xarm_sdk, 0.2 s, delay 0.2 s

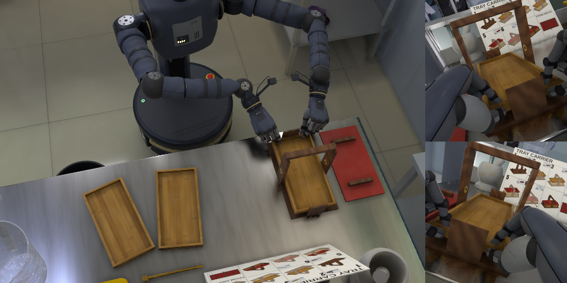R 691 113 889, 49 34 -81, 87 -19 45, 0, tips 16 40 123, 16 58 125, 7 45 62, -10 43 56, -22 42 51. L 710 206 890, 31 -49 -81, -87 19 -45, 0, tips 16 -39 123, 16 -57 125, 6 -45 63, -10 -43 56, -22 -42 51. Base. Camera 1361 -468 2396, -44 21 -87, 41 91 1
right.set_servo_cartesian([690.7, 112.6, 889.2, 150.8, -22.6, 90.1])
right.set_gripper_position(0)
right.move_thumb(16.0, 40.0, 123.2)
right.move_index(15.9, 57.6, 125.3)
right.move_middle(6.6, 44.9, 62.4)
right.move_ring(-10.2, 43.1, 56.1)
right.move_little(-22.1, 42.0, 51.0)
left.set_servo_cartesian([710.3, 206.0, 890.4, -151.2, -21.8, -113.8])
left.set_gripper_position(0)
left.move_thumb(16.4, -39.3, 122.9)
left.move_index(16.0, -56.5, 125.4)
left.move_middle(6.5, -45.2, 62.9)
left.move_ring(-10.0, -43.2, 55.8)
left.move_little(-21.8, -41.8, 51.0)
base.move(0.0, 0.0, 0.0)

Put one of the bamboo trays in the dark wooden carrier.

right.set_servo_cartesian([690.4, 112.4, 876.3, 152.2, -23.0, 89.5])
right.move_thumb(16.1, 65.4, 112.0)
right.move_index(22.8, 23.8, 106.3)
right.move_middle(6.5, 45.0, 62.4)
right.move_ring(-10.4, 43.4, 56.0)
right.move_little(-21.7, 41.9, 51.2)
left.set_servo_cartesian([710.3, 206.4, 877.3, -152.6, -21.9, -113.2])
left.move_thumb(16.2, -64.6, 110.8)
left.move_index(23.0, -23.4, 106.3)
left.move_ring(-10.4, -42.8, 55.7)
left.move_little(-21.2, -41.1, 51.3)
